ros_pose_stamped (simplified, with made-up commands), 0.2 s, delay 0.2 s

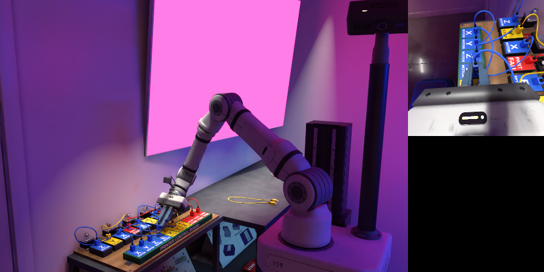R 95 -538 80, 76 1 -65, 2 -100 0, 11. Base. Camera 1120 315 654, -83 -53 -18, -54 84 0
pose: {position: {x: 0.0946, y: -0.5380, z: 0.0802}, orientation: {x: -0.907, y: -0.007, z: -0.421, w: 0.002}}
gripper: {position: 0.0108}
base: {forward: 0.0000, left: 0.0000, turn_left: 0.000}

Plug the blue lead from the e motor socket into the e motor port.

pose: {position: {x: 0.0978, y: -0.5430, z: 0.0657}, orientation: {x: -0.905, y: -0.004, z: -0.424, w: 0.000}}
gripper: {position: 0.0000}
base: {forward: -0.0001, left: 0.0000, turn_left: 0.000}
